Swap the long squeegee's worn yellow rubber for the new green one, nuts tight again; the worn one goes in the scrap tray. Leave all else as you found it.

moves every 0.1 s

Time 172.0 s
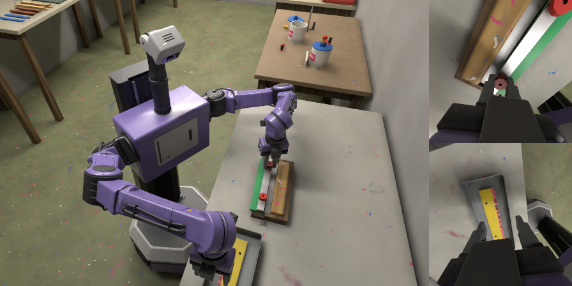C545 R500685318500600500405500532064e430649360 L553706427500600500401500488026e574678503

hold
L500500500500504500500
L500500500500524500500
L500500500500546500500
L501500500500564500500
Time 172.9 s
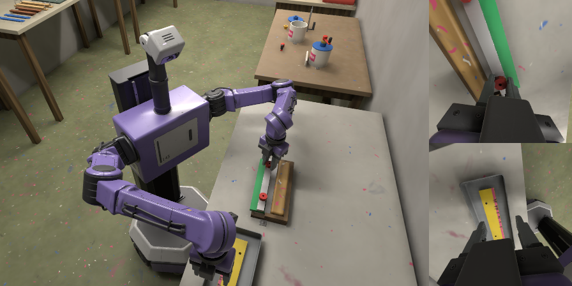C545 R500685318500600500405500532064e430649360 L553706427500600500437500578026e573674505

L500500499500576500500
L500500499500576500500
L500500499500576500500
L500500499500576500500
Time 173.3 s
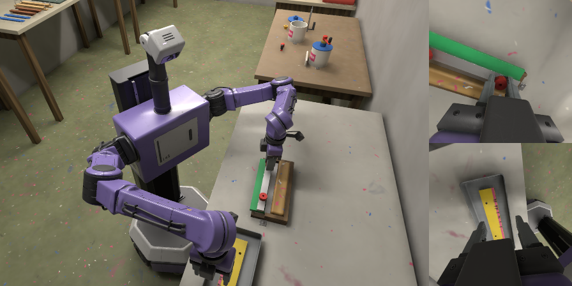C545 R500685318500600500405500532064e430649360 L553706427500600500516500599026e573672506

L500500499500575500500
L500500499500575500500
L500500499500576500500e499496500
L500500499500576500500
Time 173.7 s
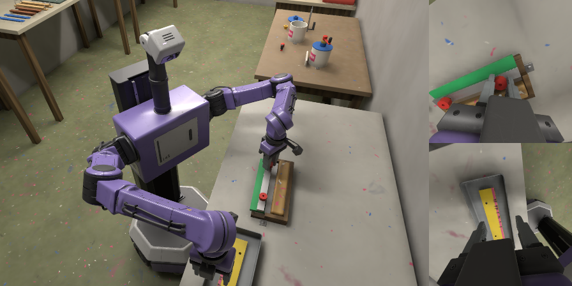C545 R500685318500600500405500532064e430649360 L553706427500600500584500555026e572669506

L500500499500576500500
L499500499500576500500
L499500499500576500500
L499500499500576500500
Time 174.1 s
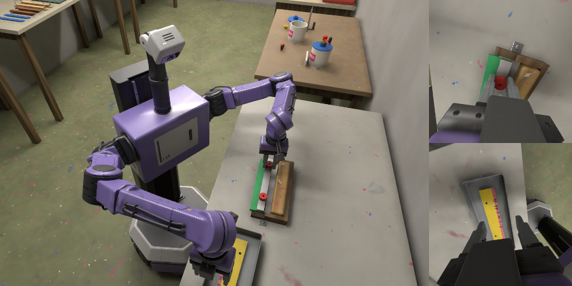C545 R500685318500600500405500532064e430649360 L553706427500600500597500474026e572667507

L499500499500576500500
L499500499500576500500
L499500499500576500500
L499500499499576500500e499497502
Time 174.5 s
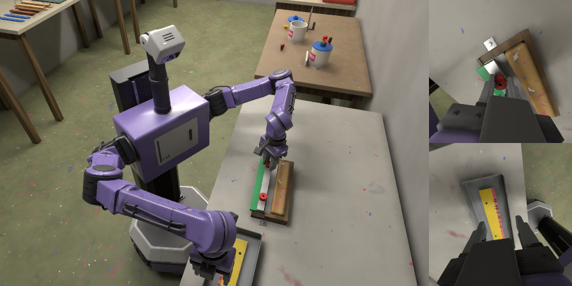C545 R500685318500600500405500532064e430649360 L553706427500600501546501411026e571664507

L499500500499576500500
L499500500500576500500
L499500500500572500500
L499500500500552500500
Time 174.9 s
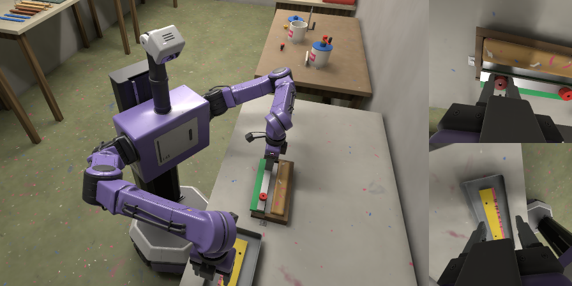C545 R500685318500600500405500532064e430648360 L553706427500600500465501406026e570663508

L499500500500530500500
hold
hold
hold
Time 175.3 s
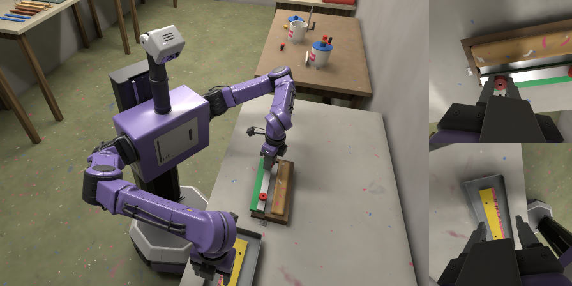C545 R500685318500600500405500532064e430648360 L553706427500600500442501419026e570662508

hold
L499500500500500500510
hold
hold
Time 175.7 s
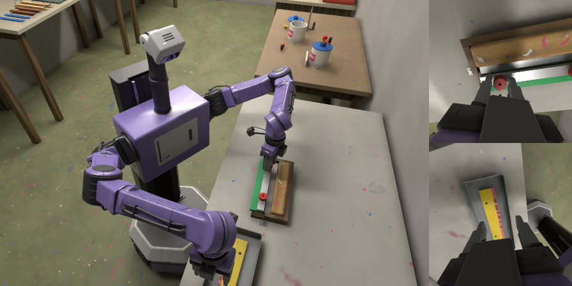C545 R500685318500600500405500532064e430648360 L553706427500600500441501419036e570662508

hold
L500500500500487500500
L500500500500465500500
L500499500500443500500e503508499
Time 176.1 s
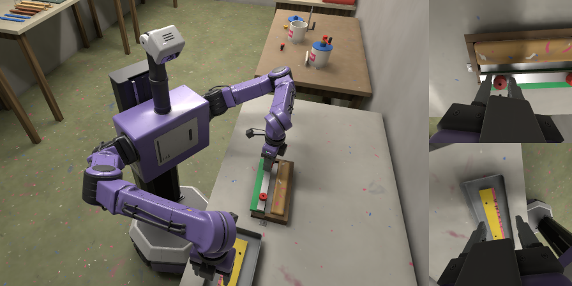C545 R500685318500600500405500532064e430648360 L553706427500600501458501409036e570662508

L500499500500430500500
L501500500500426500500
L501500500500425500500
L501500500500424500500
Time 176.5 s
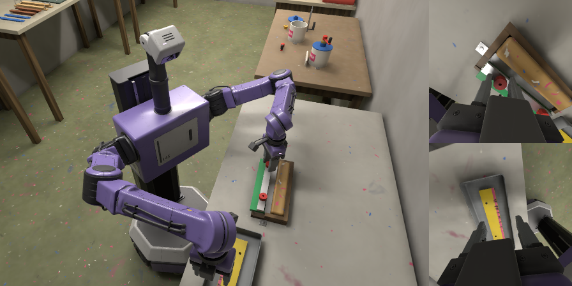C545 R500685318500600500405500532064e430649360 L553706427500600501537501407036e571665507

L500500500499424500500
L500500500500424500500
L500500500500424500500
L500500500500424500500
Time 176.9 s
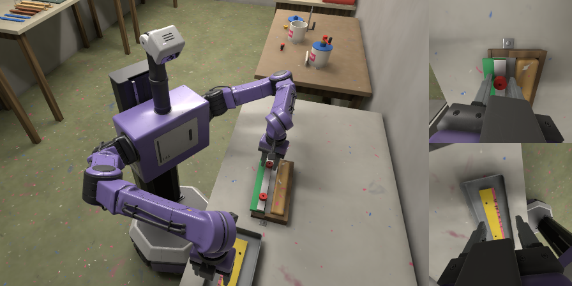C545 R500685318500600500405500532064e430649360 L553706427499600500594501466036e571666507

L500500500500424500500e503510498
L500500500500425500500
L500500500500425500500
L500500500500425500500
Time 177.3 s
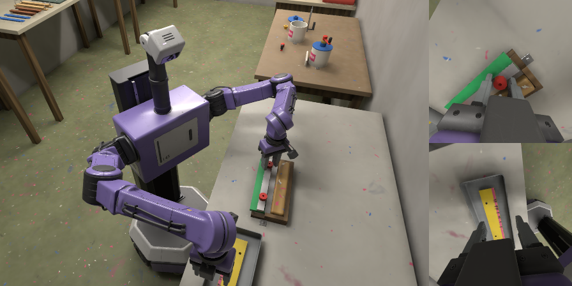C545 R500685318500600500405500532064e430649360 L553706427499600500589501546036e572669506

L500500500500424500500
L500500500500424500500
L500500500500424500500
L500500500500424500500e502509496
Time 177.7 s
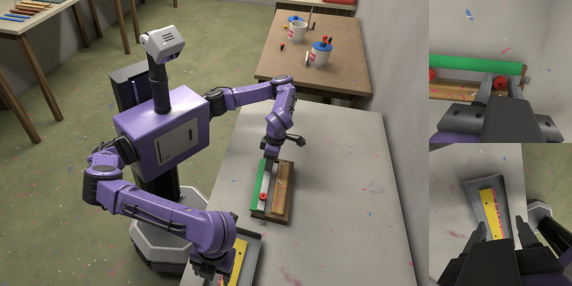C545 R500685318500600500405500532064e430649360 L553706426500600499524501597036e573671506

L499500500500424500500
L500500500500424500500
L500500500500425500500
L500500500500425501500
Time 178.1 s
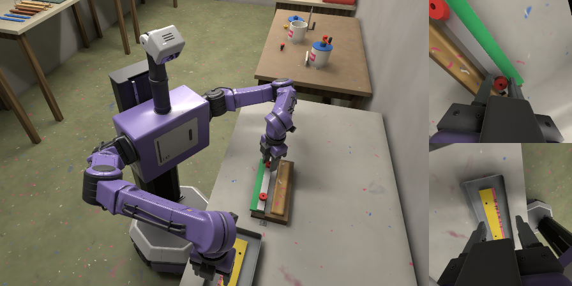C545 R500685318500600500405500532064e430649360 L553706426500600499444501583036e573674505

L500500500500424501500
L500500500500424501500e502512495
L500500500501424500500
L500500500501437500500
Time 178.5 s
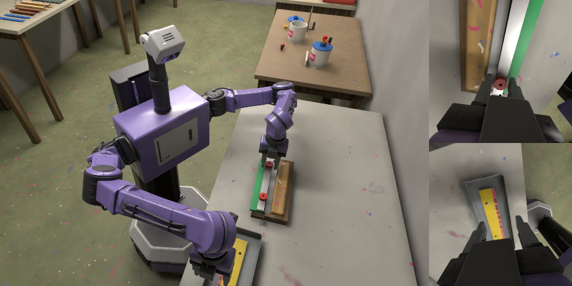C545 R500685318500600500405500532064e430648360 L553706426500600500401500514036e574677504

L500500500500459500500
hold
hold
hold
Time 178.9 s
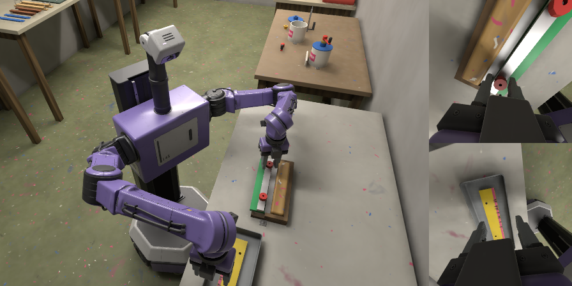C545 R500685318500600500405500532064e430648360 L553706426500600500401500489036e574678503

hold
L500500500500500500464
hold
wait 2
L500500500500504500500
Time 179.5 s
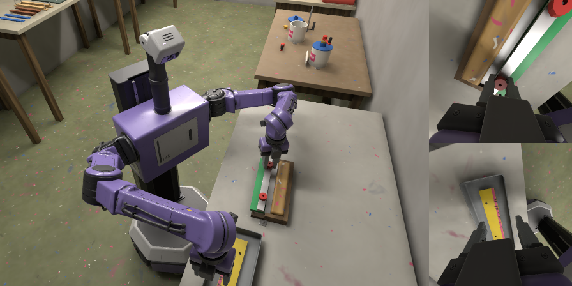C545 R500685318500600500405500532064e430648360 L553706426500600500401500489026e574678503

L500500500500523500500
L500500500500546500500
L500500500500564500500
L500500500500573500500
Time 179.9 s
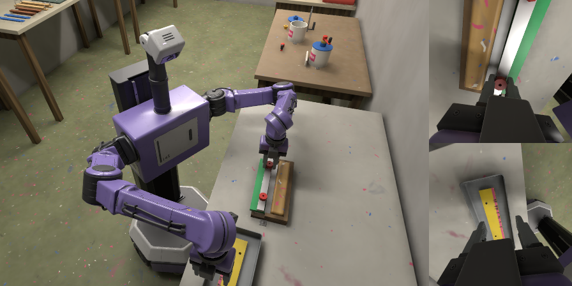C545 R500685318500600500405500532064e430648360 L553706426500600500404500526026e574677504

L500500500500575500500
L500500500500576500500
L500500500500575500500
L500500500500576500500e499495502
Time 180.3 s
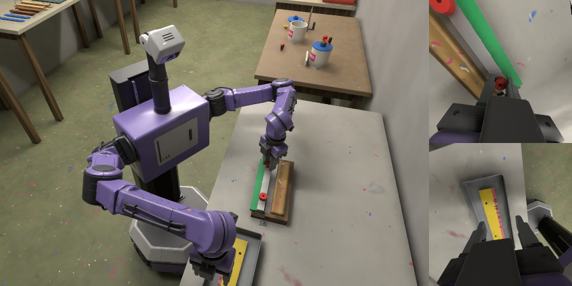C545 R500685318500600500405500532064e430648360 L553706427500600500454500589026e573673505

L501500500500576500500
L501500500500576500500
L501500500500576500500
L501500500500576500500
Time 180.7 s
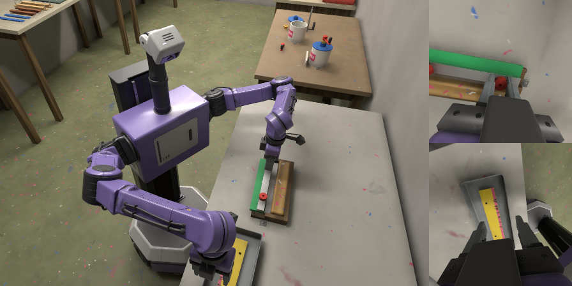C545 R500685318500600500405500532064e430649360 L553706427499600500536500593026e573671506

L501500500500576500500
L501500499500575500500
L501500499500575500500
L500500499499576500500
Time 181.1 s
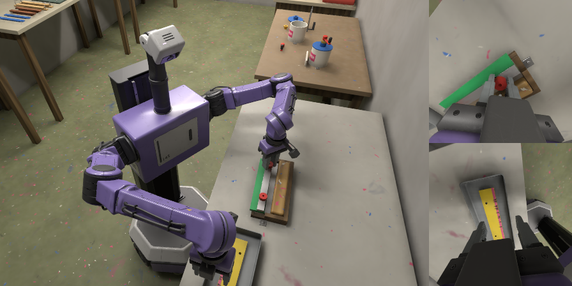C545 R500685318500600500405500532064e430649360 L553706427499600501593500536026e572668506

L500500499499576500500e498494501
L500500499499576500500
L500500499500576500500
L500500499500576500500
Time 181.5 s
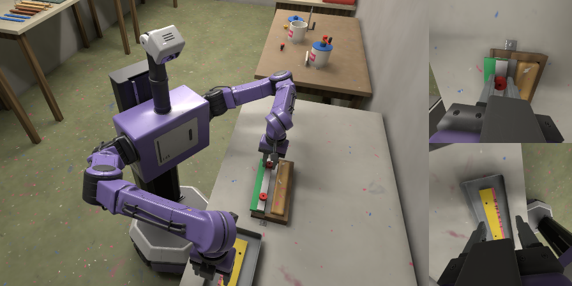C545 R500685318500600500405500532064e430649360 L553706427500600501589500455026e571666507

L500500499500576500500
L500500499500576500500e499497501
L500500499500576501500
L500500500500576501500
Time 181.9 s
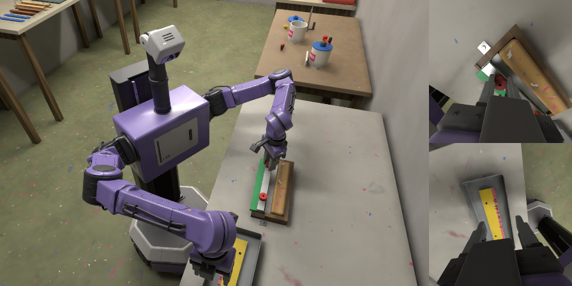C545 R500685318500600500405500532064e430649360 L553706427500600501526500403026e571664507

L499500500500576500500
L499500500500572500500
L499500500500552500500
L500500500500530500500
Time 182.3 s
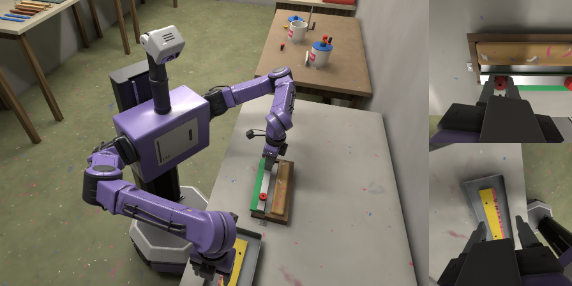C545 R500685318500600500405500532064e430649360 L553706427500600500450500413026e570662508

hold
hold
hold
hold
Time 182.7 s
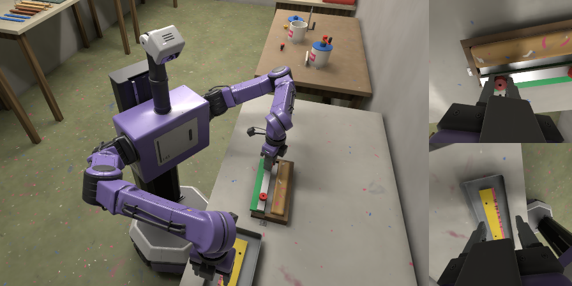C545 R500685318500600500405500532064e430649360 L553706427500600500442500419026e570662508

L500500500500500500510
hold
hold
hold
L499500500500488500500
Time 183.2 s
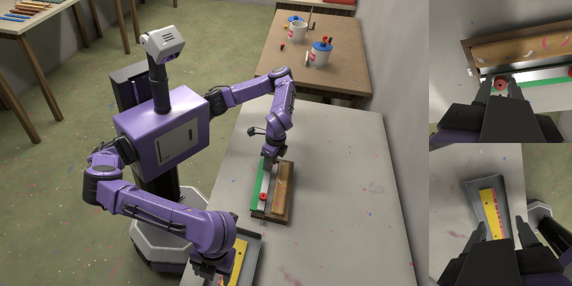C545 R500685318500600500405500532064e430649360 L553706427500600500442500419036e570662508

L499500500500466500500
L500500500500445500500
L500500500500432500500e503507498
L500500500500428500500
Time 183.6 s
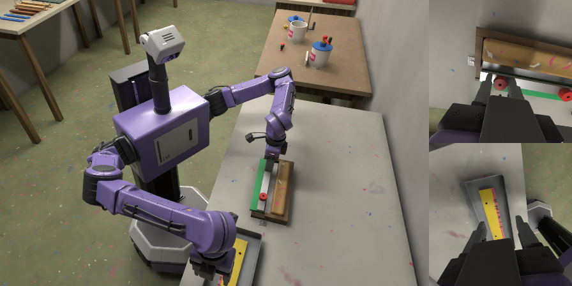C545 R500685318500600500405500532064e430649360 L553706426500600500485500401036e570663508

L500500501500427500500
L500500501500427500500
L500500501500426500500
L500500500500426500500
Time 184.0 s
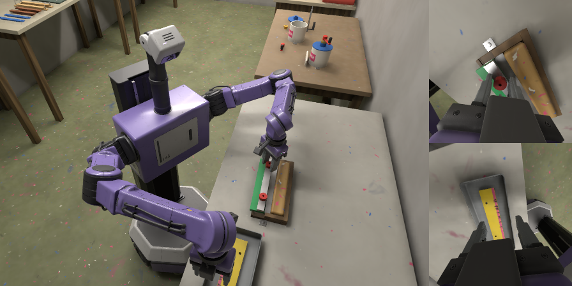C545 R500685318500600500405500532064e430648360 L553706427500600501553501415036e571665507

L500500500500426500500e502507498
L500500500500426500500
L500500500500426500500
L499500500500427500500
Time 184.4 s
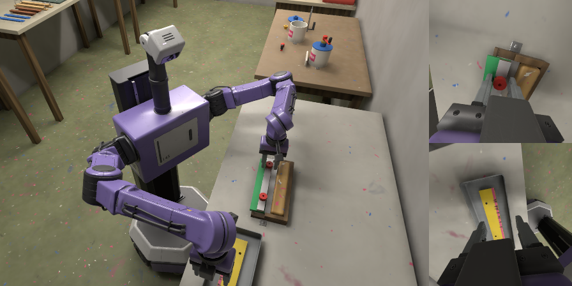C545 R500685318500600500405500532064e430649360 L553706427499600500600501491036e572667507

L499500500500427500500e502508497
L499499500500427500500
L500500500500426500500
L500500500500426500500
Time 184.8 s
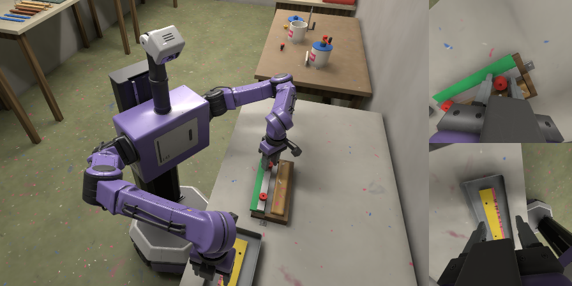C545 R500685318500600500405500532064e430649360 L553706427499600500576501566036e572669506

L500500500501426500500e503510497
L500500500501427500500
L500500500501427500500
L500500500500426500500
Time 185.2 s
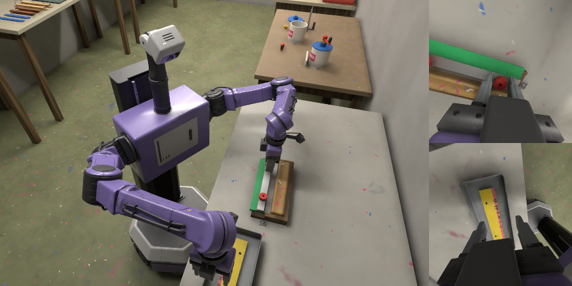C545 R500685318500600500405500532064e430648360 L553706427499600500504500600036e573672505

L500500500500426500500
L500500500500426500500
L500500500500427500500
L500500500500439500500
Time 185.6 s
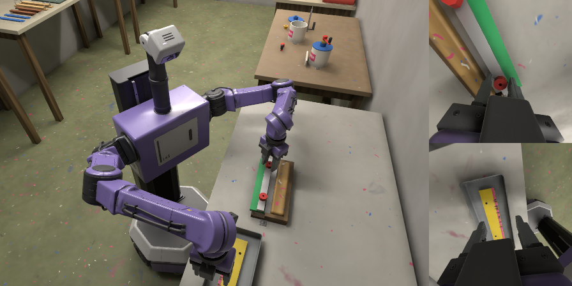C545 R500685318500600500405500532064e430648360 L553706427500600500430500571036e574675505

L500500500500460500500
hold
hold
hold
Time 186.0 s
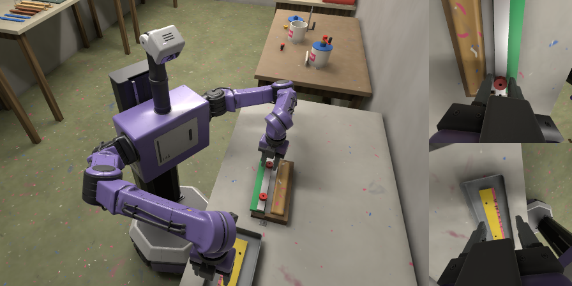C545 R500685318500600500405500532064e430648360 L553706427500600499410500543036e574676504

hold
L500500500500500500464
hold
hold
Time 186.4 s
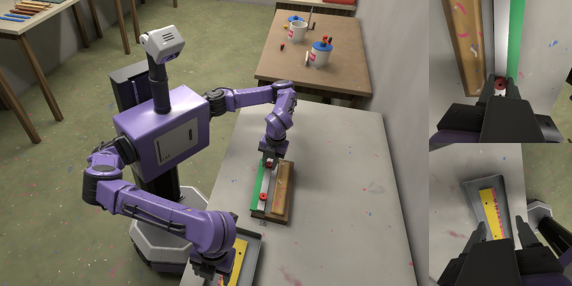C545 R500685318500600500405500532064e430648360 L553706427500600500410500543027e574676504

hold
L500500500500504500500
L500500500500523500500
L500500500500544500500
L500500499500562500500e499494501
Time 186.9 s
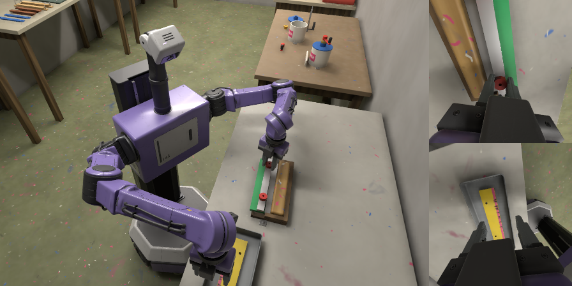C545 R500685318500600500405500532064e430648360 L553706427500600500425500566027e574675505

L500500499500569500500
L500500499500572500500
L500500499500572500500
L500500499500573500500
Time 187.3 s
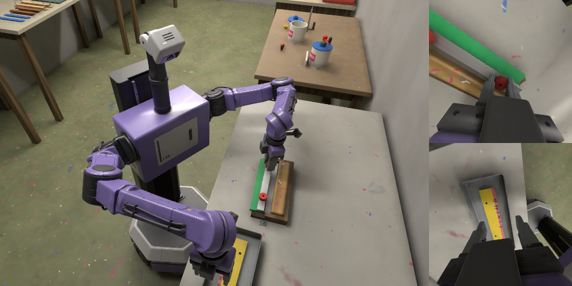C545 R500685318500600500405500532064e430648360 L553706427499600500493500600027e573672505

L500500499500573500500
L500500499500573500500
L500500499500572500500e499496501
L500500499500572500500
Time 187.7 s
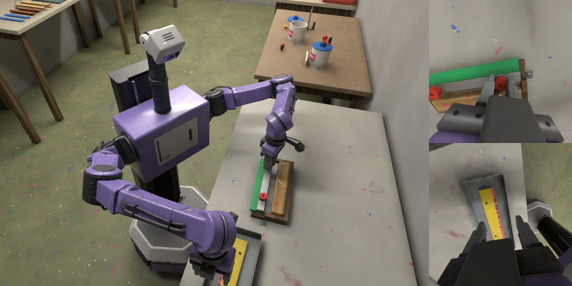C545 R500685318500600500405500532064e430648360 L553706427499600500567500574027e572669506

L500500499500572500500
L500500499500573500500
L500500499500573500500
L499500499500573500500
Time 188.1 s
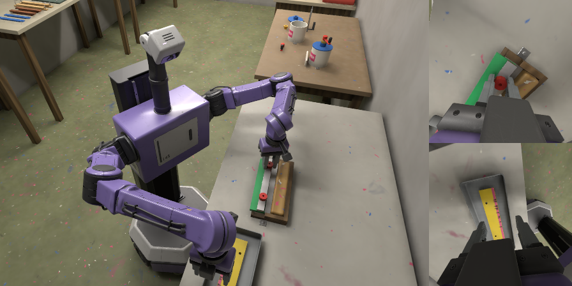C545 R500685318500600500405500532064e430649360 L553706427500600501599500513027e572668506

L499500499500573500500
L499500499500573500500
L499500499500573500500
L499500499500572500500e499497501
